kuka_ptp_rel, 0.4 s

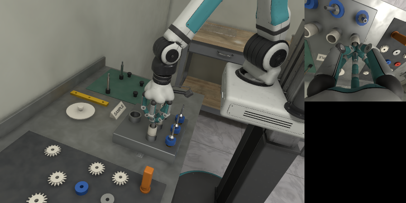R joints -37 18 130 0 32 -12, 376 235 152, 0 -1 -100, 66 75 -1, 8, tips 0 -12 146, 12 -4 146, 7 10 146, -7 9 146, -11 -4 146. Torso joints 734. Base. Camera 274 879 638, 15 -82 -54, -95 -27 15

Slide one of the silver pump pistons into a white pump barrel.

PTP_REL {A1 0.05, A2 1.41, A3 -0.02, A4 -0.01, A5 -1.40, A6 -0.04}
GRIP(0.0)
